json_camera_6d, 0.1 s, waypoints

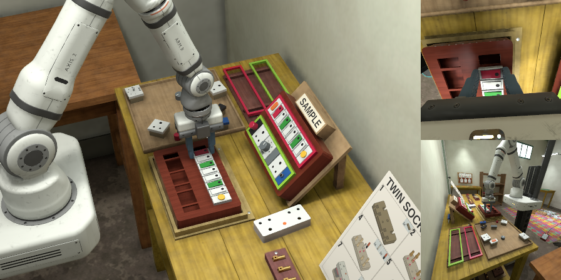R -23 26 1758, 5 75 66, 96 -23 18, 42. Base. Camera 1225, -6 -76 -65
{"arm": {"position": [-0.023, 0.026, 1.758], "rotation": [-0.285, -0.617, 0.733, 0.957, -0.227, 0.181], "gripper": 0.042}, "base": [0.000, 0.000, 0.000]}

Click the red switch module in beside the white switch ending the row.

{"arm": {"position": [-0.023, 0.031, 1.762], "rotation": [-0.279, -0.616, 0.736, 0.959, -0.225, 0.175], "gripper": 0.032}, "base": [0.000, 0.000, 0.000]}
